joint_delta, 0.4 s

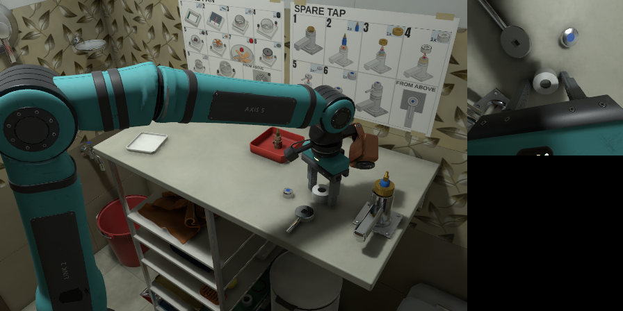R joints 47 2 107 0 71 -6, 472 -439 17, 0 0 -100, 65 76 0, 63. Camera -261 -525 629, 76 32 -56, 34 -94 -7

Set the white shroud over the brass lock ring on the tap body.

R499499503499494496478
